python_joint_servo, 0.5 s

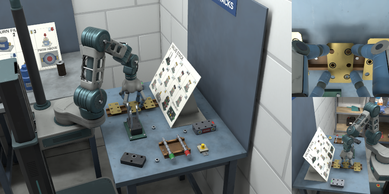R joints 53 -89 11 128 0 40 85, 402 43 36, 0 0 -100, 65 -76 0, 66, tips 0 -42 156, 43 0 156, 0 43 156, -43 0 156. Torso joints 590. Base. Camera 3 -1466 1080, 25 80 -54, 94 -33 -5
arm.servo_j([0.929, -1.559, 0.197, 2.239, 0.001, 0.705, 1.487])
arm.gripper.move(0.066)
arm.move_thumb(0.000, -0.042, 0.156)
arm.move_index(0.043, 0.000, 0.156)
arm.move_middle(0.000, 0.043, 0.156)
arm.move_ring(-0.043, 0.000, 0.156)
torso.move(0.590)
base.move(0.000, 0.000, 0.000)

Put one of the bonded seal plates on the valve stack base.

arm.servo_j([0.930, -1.544, 0.037, 2.192, 0.000, 0.914, 1.472])
arm.gripper.move(0.051)
arm.move_thumb(0.000, -0.034, 0.155)
arm.move_index(0.029, 0.000, 0.154)
arm.move_middle(0.000, 0.028, 0.154)
arm.move_ring(-0.029, 0.000, 0.154)
